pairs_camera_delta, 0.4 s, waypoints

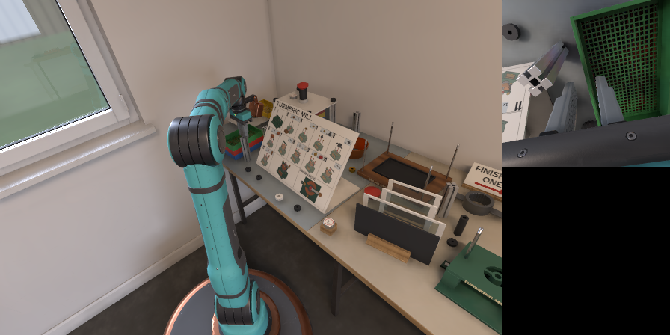R -34 -155 1267, 15 78 60, -59 -42 69, 24. Base. Camera 754, -15 -78 -60

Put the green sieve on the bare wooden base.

position x=+7 y=+30 z=+25
